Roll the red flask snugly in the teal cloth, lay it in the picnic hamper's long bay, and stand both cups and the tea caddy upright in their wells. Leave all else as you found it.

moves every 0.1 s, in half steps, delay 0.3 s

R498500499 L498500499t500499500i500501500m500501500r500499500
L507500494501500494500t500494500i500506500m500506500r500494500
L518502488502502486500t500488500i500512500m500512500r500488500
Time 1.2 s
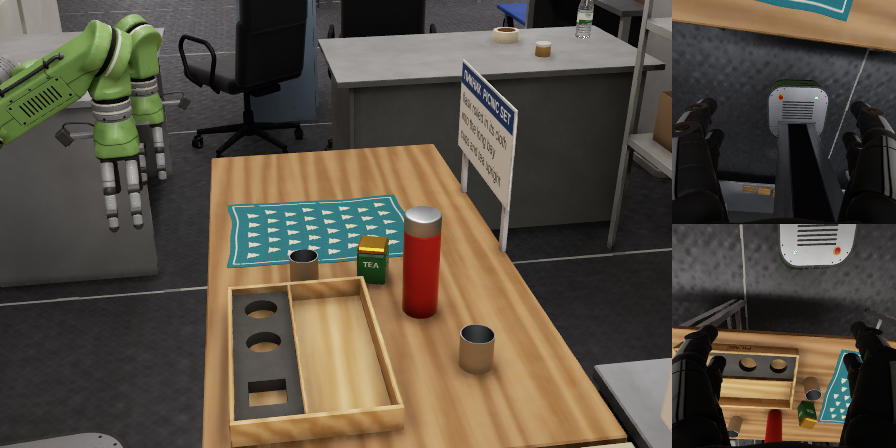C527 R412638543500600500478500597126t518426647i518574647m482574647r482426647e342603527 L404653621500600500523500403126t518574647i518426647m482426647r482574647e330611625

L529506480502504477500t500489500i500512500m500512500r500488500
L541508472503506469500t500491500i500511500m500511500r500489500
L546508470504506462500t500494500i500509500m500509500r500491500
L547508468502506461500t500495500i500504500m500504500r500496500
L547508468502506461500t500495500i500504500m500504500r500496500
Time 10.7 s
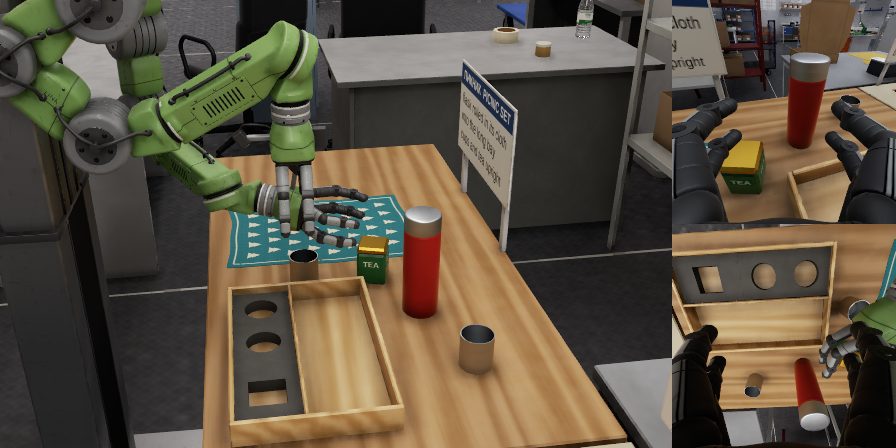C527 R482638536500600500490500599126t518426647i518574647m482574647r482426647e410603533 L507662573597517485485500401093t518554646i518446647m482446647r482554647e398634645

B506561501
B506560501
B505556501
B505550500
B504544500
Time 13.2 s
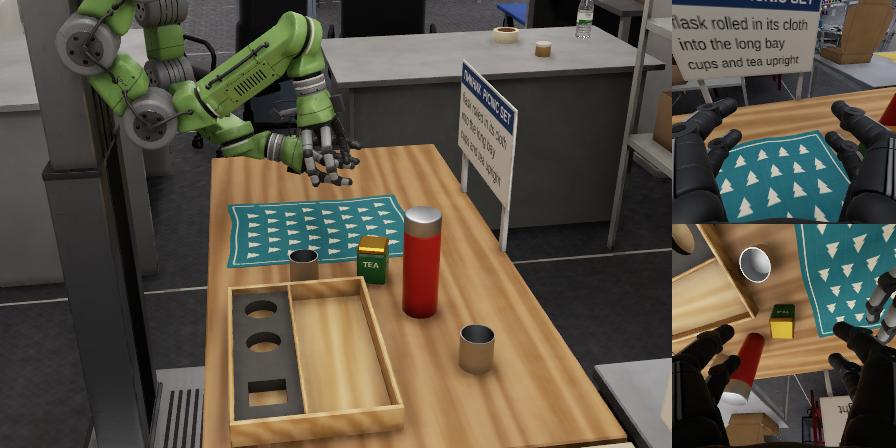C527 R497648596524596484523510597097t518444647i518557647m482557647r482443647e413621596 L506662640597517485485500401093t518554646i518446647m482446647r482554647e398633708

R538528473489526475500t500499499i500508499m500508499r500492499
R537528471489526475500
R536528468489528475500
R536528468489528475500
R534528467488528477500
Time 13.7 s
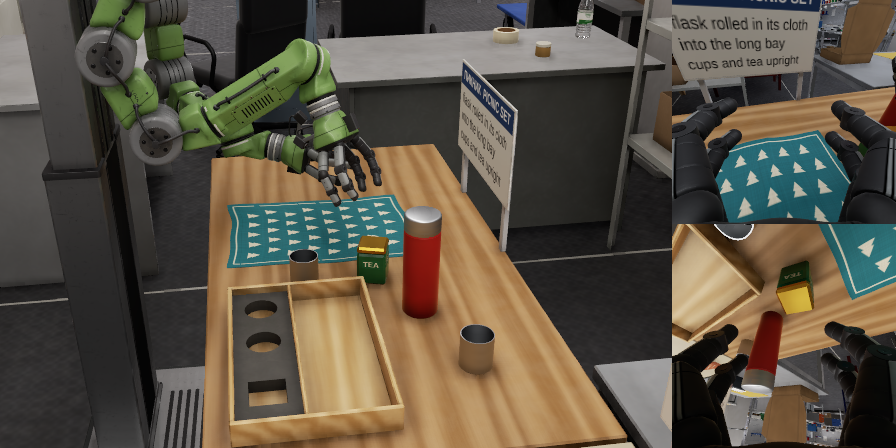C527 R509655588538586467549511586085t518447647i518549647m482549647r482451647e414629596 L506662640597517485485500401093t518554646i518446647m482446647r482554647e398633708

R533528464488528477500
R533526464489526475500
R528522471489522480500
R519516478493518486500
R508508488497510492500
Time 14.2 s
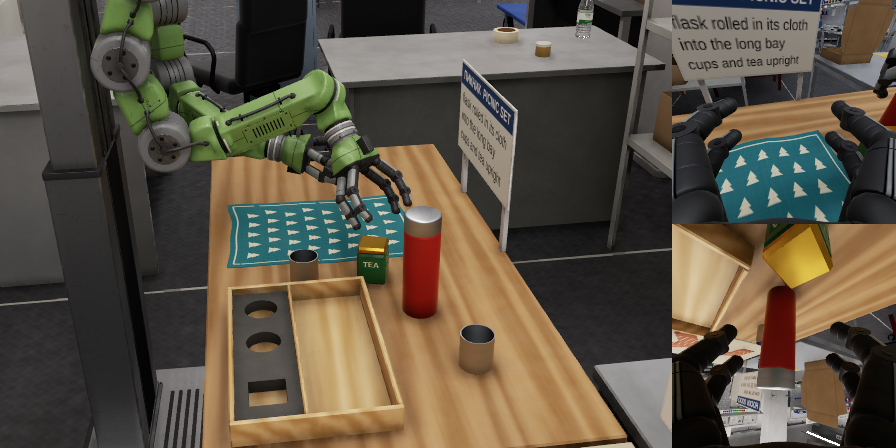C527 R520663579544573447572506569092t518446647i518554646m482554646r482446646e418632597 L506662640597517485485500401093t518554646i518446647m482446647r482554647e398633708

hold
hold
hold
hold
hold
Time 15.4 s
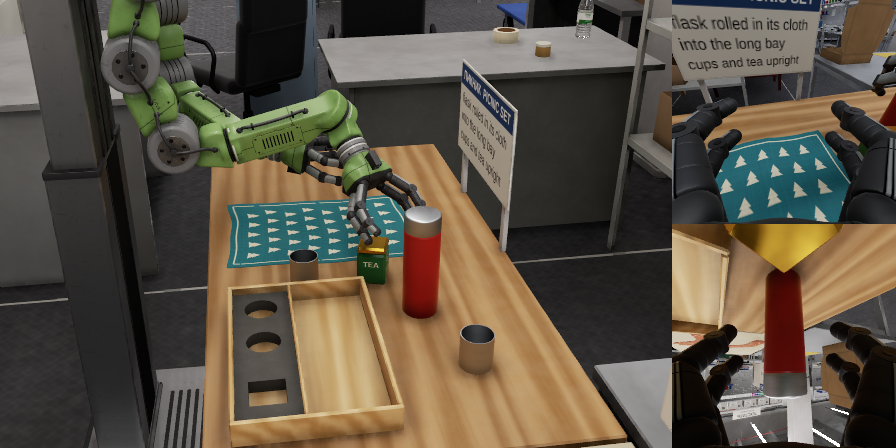C527 R525666573545565438581500559092t518446647i518554646m482554646r482446646e421633598 L506662640597517485485500401093t518554646i518446647m482446647r482554647e398633708

R527508459498500499500
R533512449
R536512448t500501500i500494500m500494500r500506500
R532510453501498498500i500494500m500494500r500506500
R523506462
R511502481t500502500i500495500m500495500r500505500
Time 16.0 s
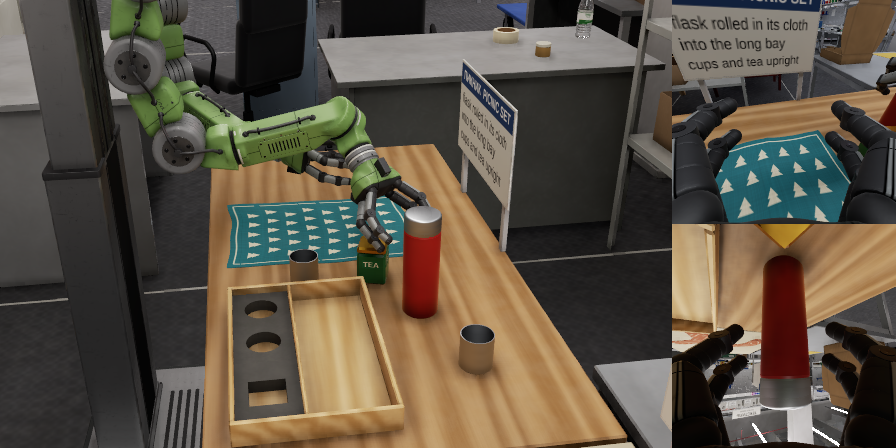C527 R530668566545564437581501558079t518453647i518549646m482549646r482451646e425633598 L506662640597517485485500401093t518554646i518446647m482446647r482554647e398633708

R502498495t500503500i500495500m500495500r500505500
Rt500504500i500495500m500495500r500505500
Rt500504500i500495500m500495500r500505500
Rt500505500i500495500m500495500r500505500
Rt500505500i500500501m500495500r500501500
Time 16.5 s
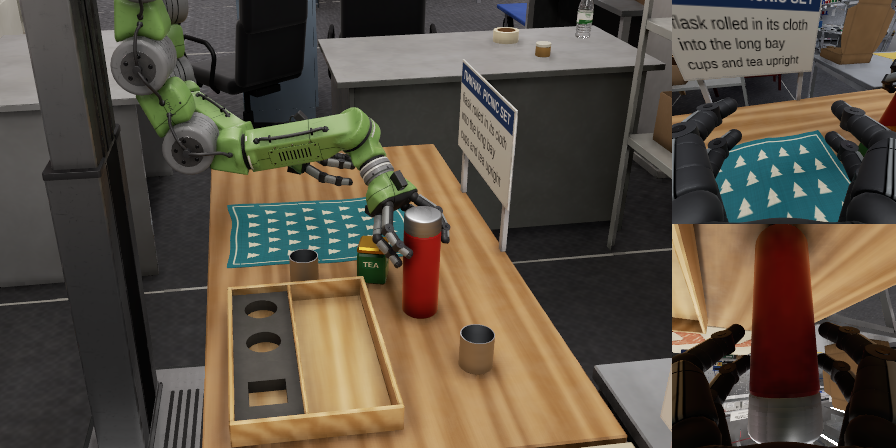C527 R536670558545564438581500559071t518454647i518541646m482541646r482459646e430633597 L506662640597517485485500401093t518554646i518446647m482446647r482554647e398633708

Rt500505500i500501500m500500501r500500501
Rt500505500m500501500r500500501
Rt500505499i500493499m500493499r500507499
Rt500515497i500476495m500475494r500524495
Rt500526493i500461488m500460487r500538488
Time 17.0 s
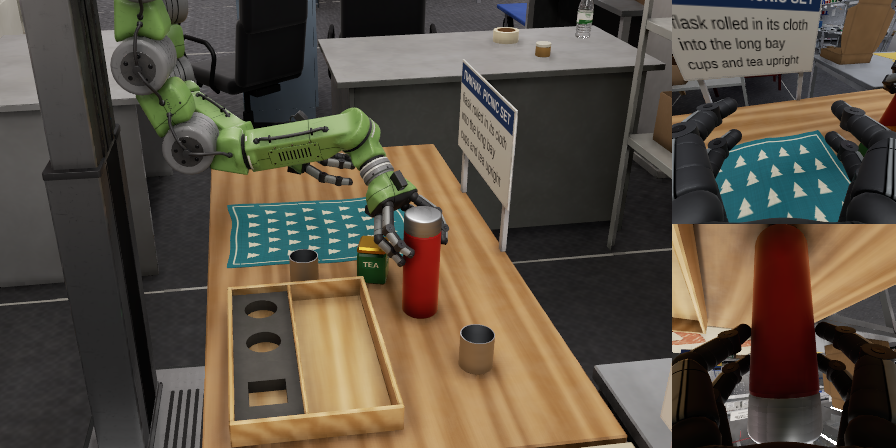C527 R536670558546564438581500559062t518461647i518539647m482537647r482461647e430633597 L506662640597517485485500401093t518554646i518446647m482446647r482554647e398633708

Rt500529491i500457485m500457484r500541485
Rt500529491i500459485r500541485
hold
R497496501499498502500 Lt500494500i500503500m500503500r500497500
R497480501497492507500 Lt500489500i500509500m500509500r500491500
R500460504494484515500 Lt500487500i500512500m500512500r500488500
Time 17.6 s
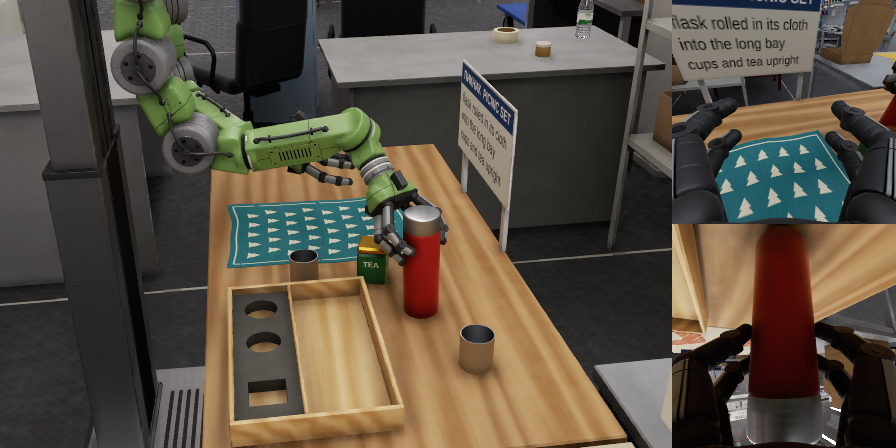C527 R536670558545564438581500559057t519464646i518536646m482535646r482464646e430633597 L506662640597517485485500401093t518554646i518446647m482446647r482554647e398633708

R506450516491478520500 Li500512500m500512500r500488500
R512450527490476522500 Li500512500m500512500r500488500
R517456540489476524500 Lt500498500i500512500m500512500r500488500
R521466551489474524500 Lt500497500i500512500m500512500r500488500
R524474554491474525500 Lt500492500i500511500m500511500r500489500
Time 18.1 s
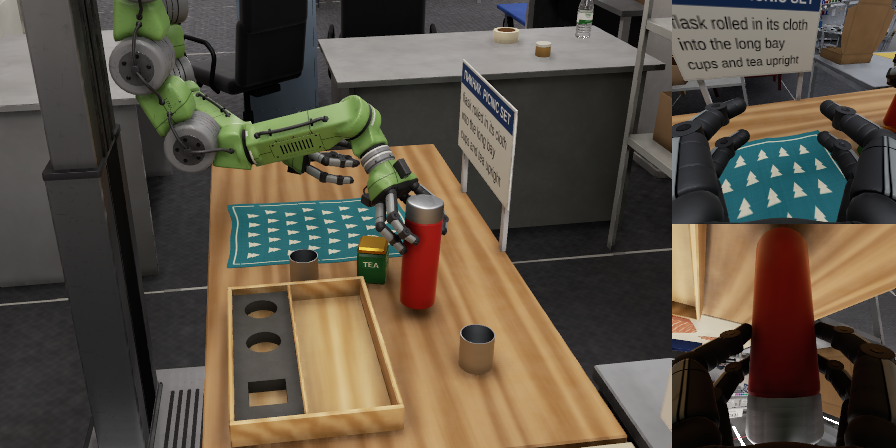C527 R536664560545566440573511567057t519464646i518536646m482535646r482465646e431632597 L506662640597517485485500401070t518542647i518456646m482456646r482544646e398633708

R525474557491476525500 Lt500488500i500505500m500505500r500495500
R522474558491474525500 Lt500488500i500504500m500504500r500496500
R518478558491474525500 Lt500494499i500511498m500511498r500489498
R513480558491474525500 Lt500499500i500502500m500502500r500498500
R510482561491474525500 L495498502t500495499i500506499m500506499r500494499
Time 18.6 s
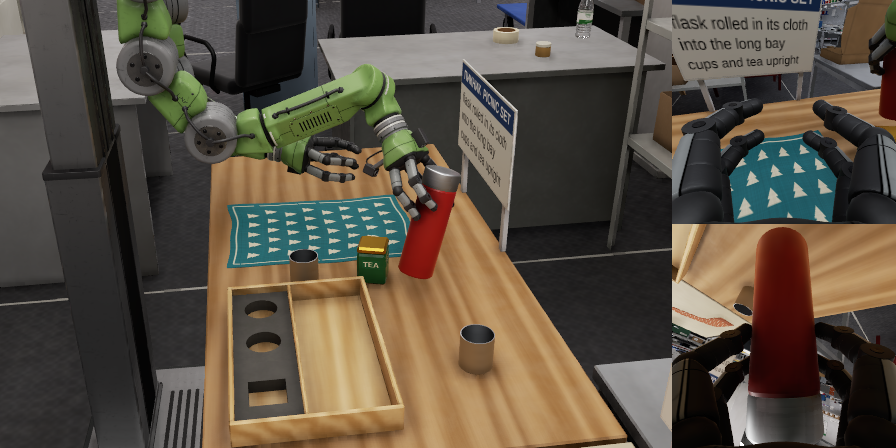C527 R542655573543571444550532580057t519464646i518536646m482535646r482465646e441628600 L506662640597517485485500401046t518533647i518472647m482472647r482528647e398633708

R505488562491474525500 L484496512493492506500t500499501i500496501m500496501r500504501
R501490562491474525500 L472492525488484512500
R496492564491474525500 L460492535486480516500
R491494564491476525500 L455492541483476519500
R487498564491476525500 L453492542480474520500
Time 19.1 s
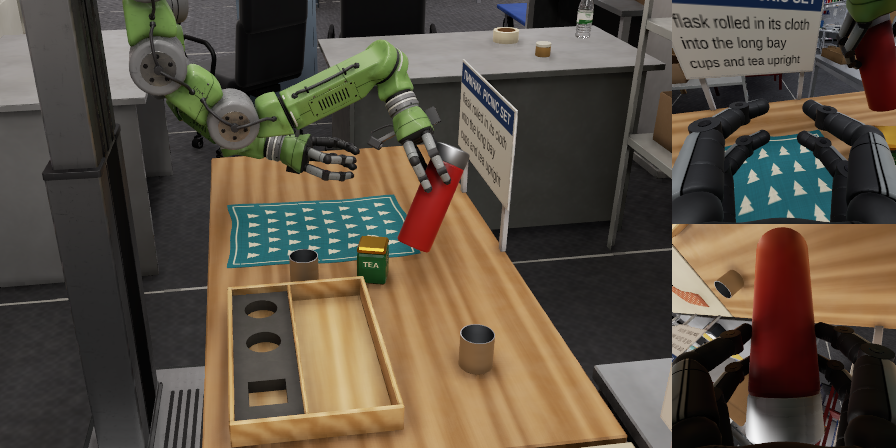C527 R546652590539576448520548585057t519464646i518536646m482535646r482465646e449623605 L504662641597519487487498401031t518525646i518477646m482477646r482522646e397633709

R483500563491474525500 L453490542480474520500
R479504561491474525500 L455490541483474519500
R476506559491474525500 L455490541483472519500
R473506556491474525500 L455492541482472521500
R469508554491474525500 L455492541482472521500
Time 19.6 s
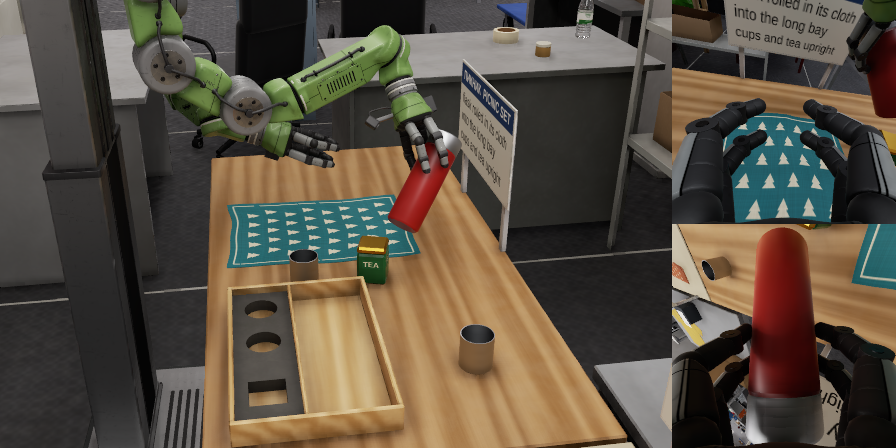C527 R544651607533580450487557581057t519464646i518536646m482535646r482465646e453619611 L493660652594535503510481402036t518526647i518474647m482474647r482526647e395630716

R466512553491474525500 L456492540482474521500
R464514552491474525500 L456494540482474521500
R460516550491476525500 L458494540481472518500e491496511
R457516547489476524500e494484519 L458496540483472519500e496500505
R455520541490474526500 L461498538482474521500e485496509
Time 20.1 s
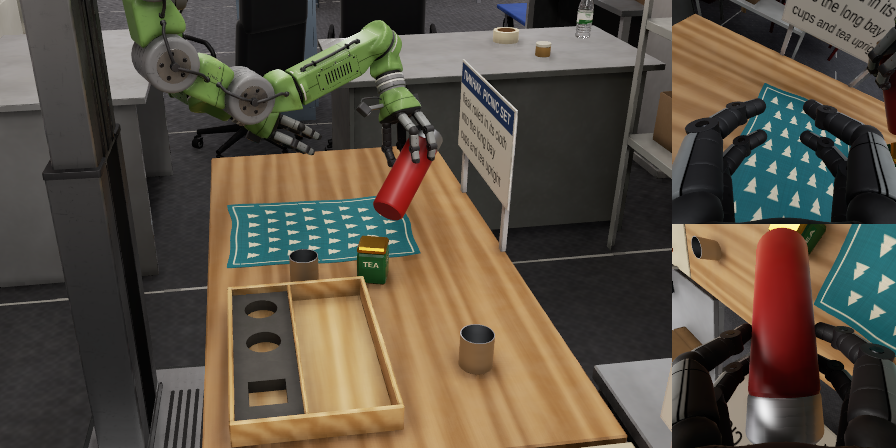C527 R536654623526582450454556569057t519464646i518536646m482535646r482465646e453616617 L481659664583553517538470412036t518526647i518474647m482474647r482526647e395627722

R453522536490474526500 L462498536480474520500e479490508
R453524532491476525500 L461500538482472521500e476488505
R451524531491474525500e495496506 L462500536482472521500e473486501
R448526527491474525500e486502511 L465502535482474521500e483494499
R448528523491476525500i501459485m501459484r501539486 L466504533482474521500
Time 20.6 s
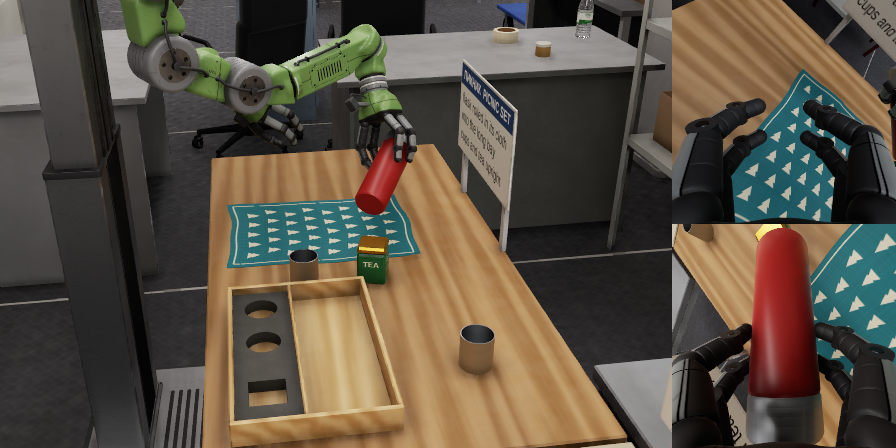C527 R525660635519583447427548549057t519464646i518536646m482535646r482465646e451613622 L469659675566571524563465431036t518526647i518474647m482474647r482526647e391625726

R448530518491476525500 L468506532482474521500
R446530518491474525500e491502505 L469508530483474519500e454484480
R445532515490474526500e483500508 L470512528483474519500e474490489
R445532515490474526500 L473514527482474521500
R444534512491476525500 L478516525480476520500
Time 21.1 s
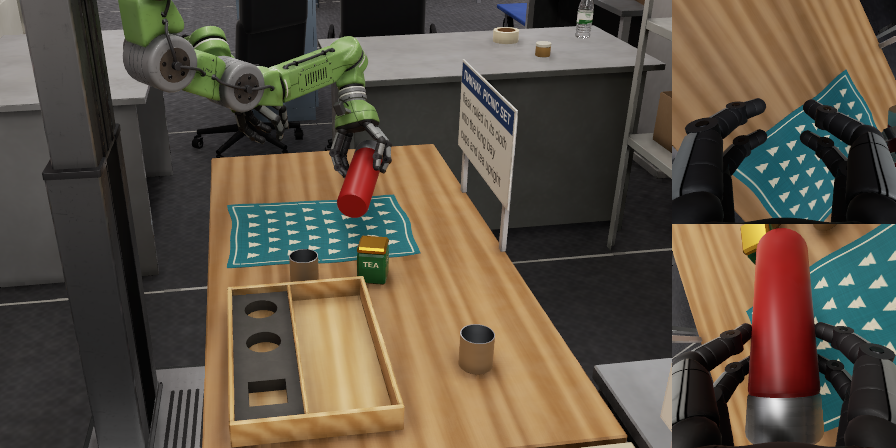C527 R511668642513582444409532525057t519464646i518536646m482534646r482465646e447613625 L459660684545586524584469456036t518526647i518474647m482474647r482526647e381623725

R446534513492476523500 L479518522482474521500
R451540511493478521500 L482524516482474521500
R461544509495482517500 L486532511483474519500
R475544507495488511500i501459485m501459485r501540486 L494542508483474519500
R486540502497494507500i501459485m501459485r501540486 L501546503483476519500
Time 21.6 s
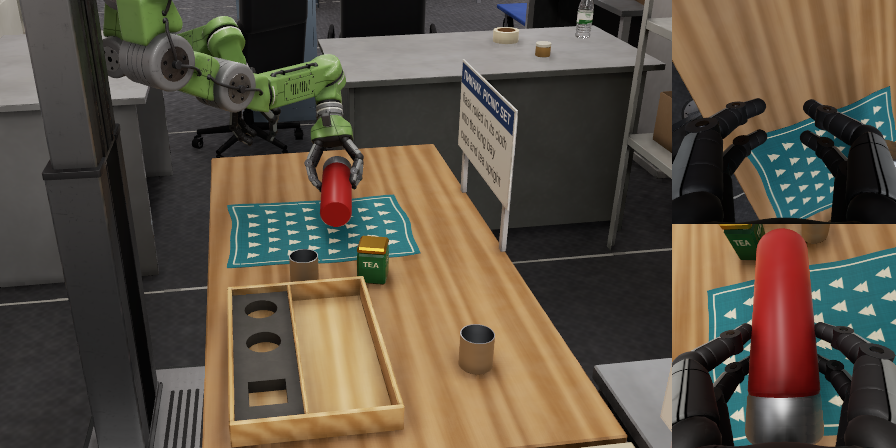C527 R496678647508579439401510500057t519464646i518536646m482534646r482465646e442614626 L452665692522596516597480483036t518526647i518474647m482474647r482526647e370621713

R493538501i501459485m501459485r501540486 L503542497484480517500
R496536498i501459485m501459485r501539486 L504534495488484512500
R498520499i501459485m501459485r501539486 L502518496
R498504499i501459485m501459485r501540486
Ri501459485m501459484r501540486 L496500498500500500500
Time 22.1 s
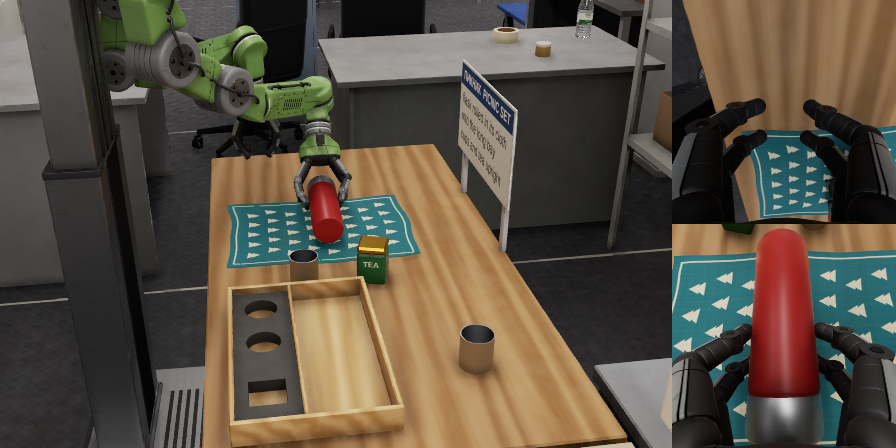C527 R490690648506577436401499489057t519464646i518536646m482534646r482465646e442618629 L450676693503600502600497507036t518526647i518474647m482474647r482526647e373625699

Ri501459485m501459484r501540486
R499500497t499522495i501468491m501468490r501531491
Rt500508499i500489498m500489498r500511498
R501498498t500499500i500501500m500500501r500499500
R498496499t500499500i500501500m500501500r500499500
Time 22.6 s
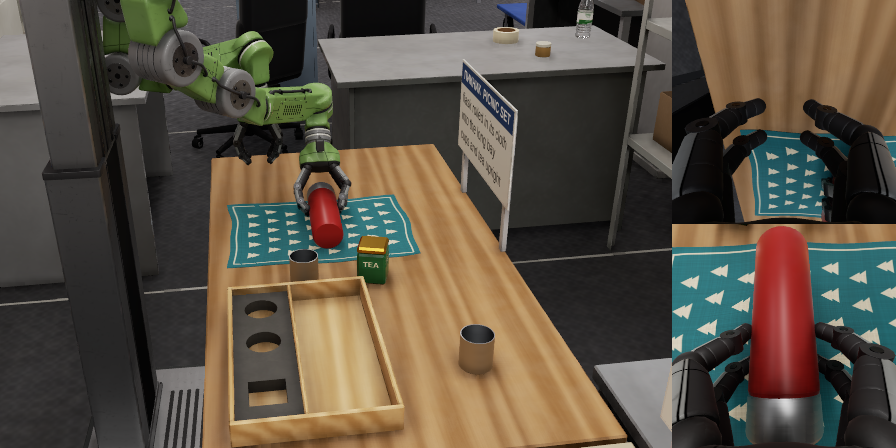C527 R490693648507577436401500489057t519464646i518536646m482534646r482465646e442618630 L450679693500600500599500511036t518526647i518474647m482474647r482526647e374626697

R498496499t500498500i500501500m500501500r500499500
R498492499t500498500i500501500m500501500r500499500
R498486499t500495500i500505500m500506500r500495500
R499472497504500500500t500490500i500510500m500512499r500489499
R498456495511500500500m500513499r500488499
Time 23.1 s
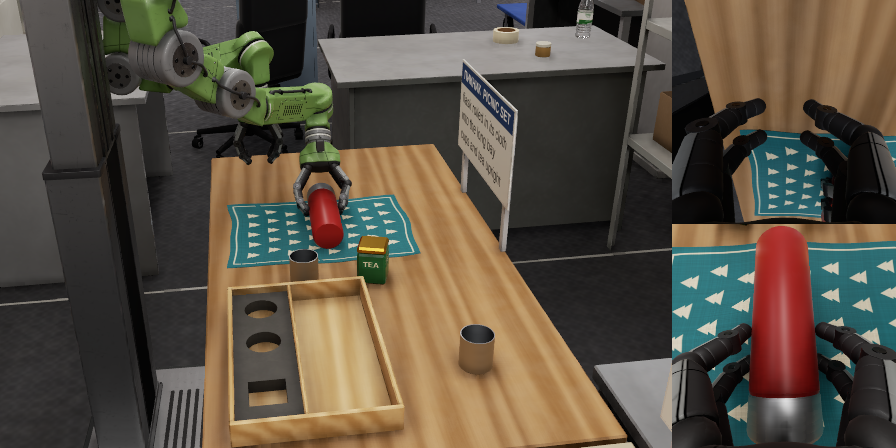C527 R490693648506577436401500489062t519461646i518539646m482537647r482462647e442619630 L450679693500600500599500511036t518526647i518474647m482474647r482526647e374626697

R490436487514500502500m500508500r500493500
R479426478518500504500t499498500m500502500r500498500 L496498494
R460448456519500502500 L488504473
R443482435517500501500r500501500 L479510449
R435502425516500503500r500501500 L472516426
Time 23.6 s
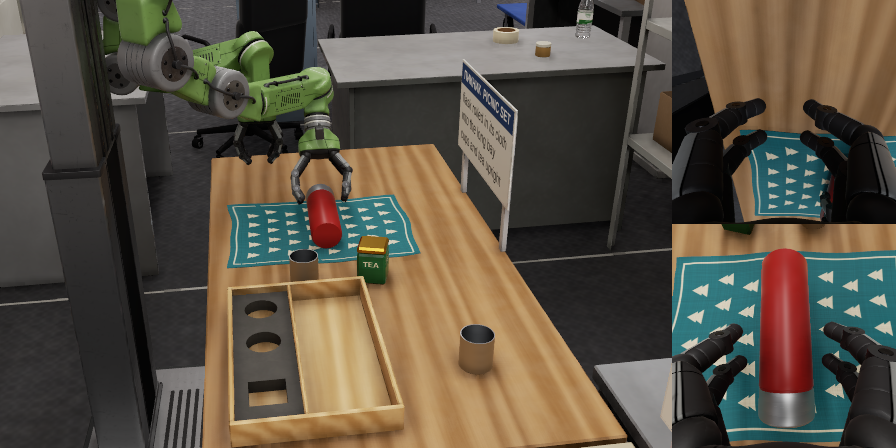C527 R490685648506580441401500489079t519452646i518547646m482549646r482451646e439617624 L450679693500600500599500511036t518526647i518474647m482474647r482526647e374626697

R433508424515500505500 L467520411
R436510428514502504500 L464522408
R440510432514502502500 L465520412
R452508446511500500500 L473516429
R465506460506500501500 L482510448
